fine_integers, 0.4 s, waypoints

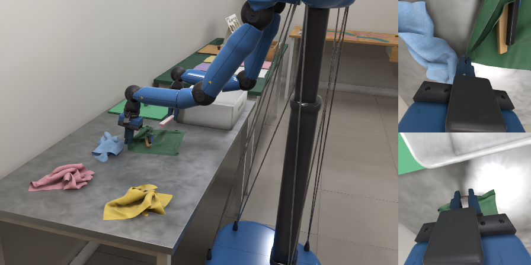R 507 -154 863, 12 -5 -99, -99 5 -12, 19. L 605 155 841, 14 0 -99, -99 1 -14, 2. Base. Camera -140 1739 1612, 24 -89 -38, -96 -27 4
50657,-15442,86295,-21230,22321,-1807,1946,60545,15500,84150,-21430,21603,-1536,237,0,0,0

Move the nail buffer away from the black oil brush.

46230,-9103,85624,-24185,21253,-1404,0,60548,15530,84144,-21425,21597,-1558,561,2,1,2
